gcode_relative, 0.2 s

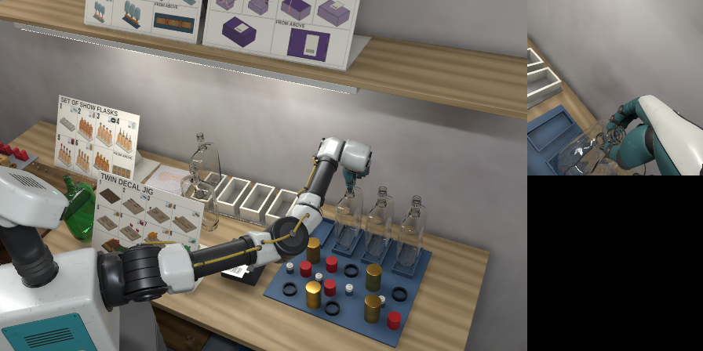R 390 -771 268, 0 1 -100, 93 -37 -1, 17, tips 15 30 124, 24 63 125, 6 62 125, -10 40 61, -21 40 55. Base. Camera -726 -355 1328, 76 -11 -65, -20 -98 -8

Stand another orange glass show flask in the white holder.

G91 G1 X2.7 Y1.6 Z7.2 A0.0 B0.0 C0.0 S2.4
M100 (thumb) 0.5 1.3 -0.9
M100 (middle) 0.0 -1.7 -0.8
M100 (ring) 0.1 0.5 -1.5
M100 (little) -0.6 0.4 -1.5
